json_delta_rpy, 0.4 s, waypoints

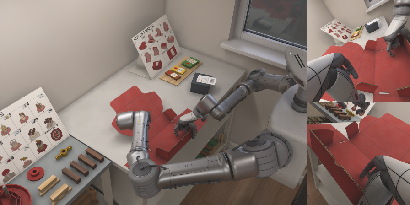R 532 -70 20, -16 14 -98, 93 34 -10, 46, tips 12 9 133, 15 96 132, 7 47 78, -11 44 70. L 668 136 121, -7 -11 -99, -46 88 -6, 24, tips 15 -23 122, 17 -79 123, 7 -47 80, -11 -43 71. Base. Camera -31 1006 1257, 45 -62 -64, -81 -59 1

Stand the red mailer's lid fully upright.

{"right": {"position": {"x": -4.7, "y": 0.1, "z": -9.5}, "rotation": {"roll": -0.3, "pitch": 2.3, "yaw": 0.4}, "grip": 0.42, "thumb": {"thumb_x": -0.5, "thumb_y": 0.3, "thumb_z": 0.6}, "index": {"index_x": 2.0, "index_y": -3.7, "index_z": 1.1}, "middle": {"middle_x": 0.0, "middle_y": 0.0, "middle_z": -0.5}, "ring": {"ring_x": 0.0, "ring_y": -0.2, "ring_z": -0.8}}, "left": {"position": {"x": 6.1, "y": -5.4, "z": -2.4}, "rotation": {"roll": 6.4, "pitch": -4.1, "yaw": -25.2}, "thumb": {"thumb_x": 0.2, "thumb_y": -0.3, "thumb_z": 0.2}, "index": {"index_x": -0.2, "index_y": 0.1, "index_z": -0.1}, "middle": {"middle_x": 0.0, "middle_y": -0.1, "middle_z": 0.0}, "ring": {"ring_x": 0.0, "ring_y": 0.0, "ring_z": 0.1}}}
